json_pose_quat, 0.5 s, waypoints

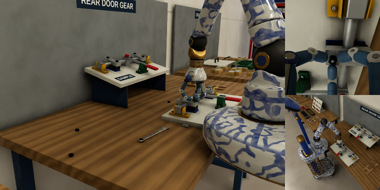R 359 -190 70, 1 0 -100, 89 -46 1, 19, tips 0 -18 133, 16 9 133, -16 9 133. Base. Camera -4 796 376, 52 -81 -26, -84 -54 0
{"arm": {"position": [0.359, -0.190, 0.070], "rotation": [0.003, 0.853, 0.521, 0.002], "gripper": 0.019, "thumb": [0.000, -0.018, 0.133], "index": [0.016, 0.009, 0.133], "middle": [-0.016, 0.009, 0.133]}, "base": [0.000, 0.000, 0.000]}

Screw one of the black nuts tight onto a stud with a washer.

{"arm": {"rotation": [0.003, 0.456, 0.890, 0.003], "gripper": 0.020, "thumb": [0.000, -0.017, 0.133], "index": [0.015, 0.009, 0.133]}}
